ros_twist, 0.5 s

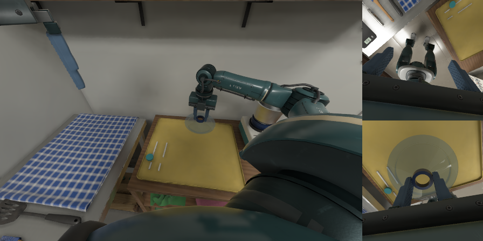R 430 -391 1022, 2 -1 -100, -78 -62 -1, 39. L 351 33 1336, 0 0 -100, 0 -100 0, 110. Base. Head -35 42. Camera 98 -48 1427, 61 -43 -67, -57 -82 0

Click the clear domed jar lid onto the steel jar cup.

right_twist: {linear: {x: -0.223, y: -0.114, z: 0.066}, angular: {x: -0.01, y: -0.01, z: -0.56}}
right_gripper: {position: 0.029}
left_twist: {linear: {x: 0.000, y: 0.000, z: 0.000}, angular: {x: 0.00, y: 0.00, z: 0.00}}
left_gripper: {position: 0.110}
cmd_vel: {linear: {x: 0.000, y: 0.000}, angular: {z: 0.000}}
head: {pan: 0.00, tilt: 0.00}
